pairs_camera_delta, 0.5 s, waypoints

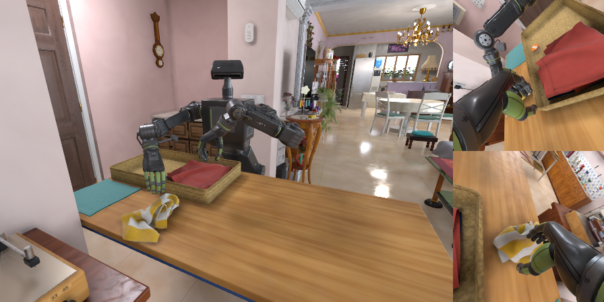R -267 139 885, -5 96 28, 44 27 -86, 64, tips 15 7 124, 21 87 126, 4 87 125, -12 87 122, -28 89 109. L -61 27 918, 0 97 23, 96 7 -27, 28, tips 15 -25 124, 21 -69 125, 4 -68 126, -13 -69 122, -27 -71 109. Base. Camera 1295, -1 -95 -31

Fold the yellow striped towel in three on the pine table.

R: position x=+11 y=+1 z=-27 rotation rx=+1.3 ry=+18.3 rz=+2.3 grip=+1 thumb thumb_x=+0 thumb_y=+0 thumb_z=+0 index index_x=+0 index_y=+0 index_z=+0 middle middle_x=+0 middle_y=+0 middle_z=+0 ring ring_x=+0 ring_y=+0 ring_z=+0 little little_x=+0 little_y=+0 little_z=+0 | L: position x=+0 y=+0 z=+0 grip=-1 thumb thumb_x=-1 thumb_y=+1 thumb_z=+0 index index_x=+0 index_y=+0 index_z=+0 middle middle_x=+0 middle_y=+0 middle_z=+0 ring ring_x=+0 ring_y=+1 ring_z=+0 little little_x=+0 little_y=+1 little_z=+0 | base forward=+0 left=+0 turn_left=+0.0
